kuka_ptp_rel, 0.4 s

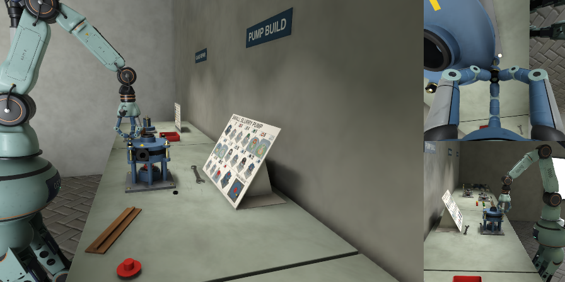R joints -6 10 123 -1 41 -130, 383 38 1029, 1 0 -100, -72 70 -1, 15, tips 0 -15 133, 14 8 133, -13 8 132. Torso joints 312. Base. Camera 412 -1108 1258, 27 94 -22, 96 -27 1

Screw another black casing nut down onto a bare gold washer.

PTP_REL {A1 -0.01, A2 0.11, A3 -0.04, A4 -0.08, A5 0.06, A6 42.35}
GRIP(0.0)
SET_thumb({thumb_x 0.0, thumb_y 6.4, thumb_z -3.8})
SET_index({index_x -6.8, index_y -3.7, index_z -5.9})
SET_middle({middle_x 6.1, middle_y -4.0, middle_z -5.6})
